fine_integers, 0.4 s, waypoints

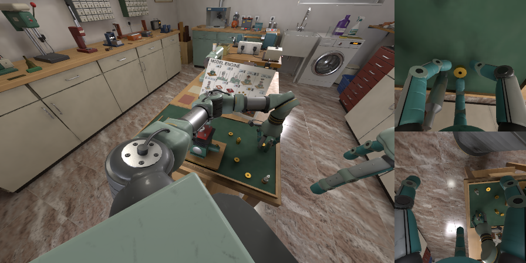R 383 -3 292, 0 0 -100, 0 100 0, 142, tips 0 -82 147, 71 41 147, -71 41 147. L 574 265 25, 0 0 -100, 29 96 0, 38, tips 0 27 147, 23 -14 146, -23 -14 147. Base. Head 59 45. Camera 69 71 539, 37 61 -70, 85 -52 0
38266,-257,29236,-22,-31381,13,14210,0,-8184,14667,7072,4082,14673,-7070,4080,14674,57442,26507,2455,-4673,-31044,52,3779,0,2715,14684,2271,-1352,14618,-2341,-1368,14679,0,0,0,10220,7786

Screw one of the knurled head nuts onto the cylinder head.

38256,-256,29241,-25,-31386,10,14210,0,-8180,14669,7068,4079,14675,-7068,4079,14675,57418,26538,2469,-4680,-31051,48,2154,0,1717,14687,1604,-947,14705,-1573,-917,14689,-2,2,2,10212,7788
